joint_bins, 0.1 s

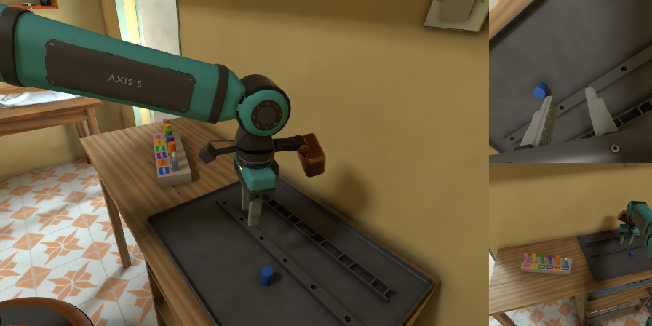R joints 30 3 101 0 75 -3, 602 -312 909, 0 1 -100, 46 89 0, 38. Camera 289 -605 1278, 60 61 -51, 73 -68 5

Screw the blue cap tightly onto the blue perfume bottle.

131 131 129 127 124 101 88
